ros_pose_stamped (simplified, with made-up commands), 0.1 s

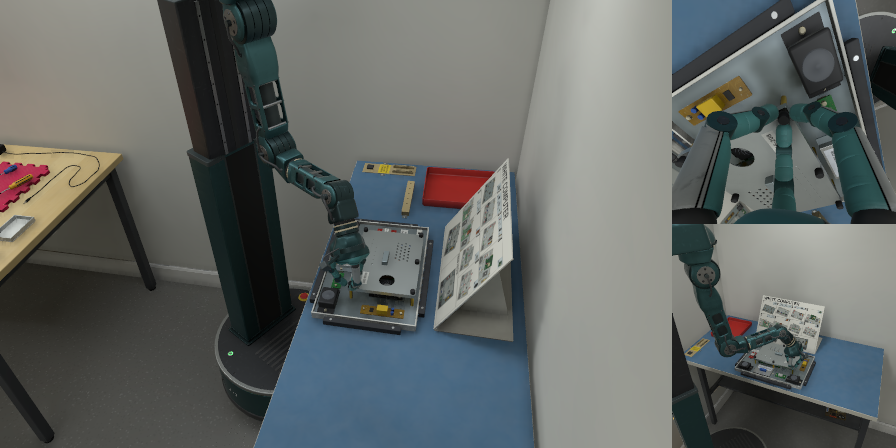R 446 -76 71, 0 0 -100, -89 46 0, 14, tips 0 -16 153, 14 8 153, -13 7 152. Base. Camera 1135 -800 1043, -56 55 -62, 73 68 -5
pose: {position: {x: 0.4461, y: -0.0765, z: 0.0708}, orientation: {x: 0.522, y: -0.853, z: 0.000, w: 0.001}}
gripper: {position: 0.0145}
thumb: {thumb_x: 0.0000, thumb_y: -0.0159, thumb_z: 0.1526}
index: {index_x: 0.0137, index_y: 0.0079, index_z: 0.1528}
middle: {middle_x: -0.0129, middle_y: 0.0074, middle_z: 0.1524}
base: {forward: 0.0000, left: 0.0000, turn_left: 0.000}

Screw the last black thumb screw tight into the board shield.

pose: {position: {x: 0.4461, y: -0.0765, z: 0.0708}, orientation: {x: 0.422, y: -0.907, z: 0.000, w: 0.001}}
gripper: {position: 0.0045}
thumb: {thumb_x: 0.0000, thumb_y: -0.0099, thumb_z: 0.1496}
index: {index_x: 0.0067, index_y: 0.0039, index_z: 0.1488}
middle: {middle_x: -0.0059, middle_y: 0.0034, middle_z: 0.1484}
base: {forward: -0.0002, left: 0.0000, turn_left: 0.000}
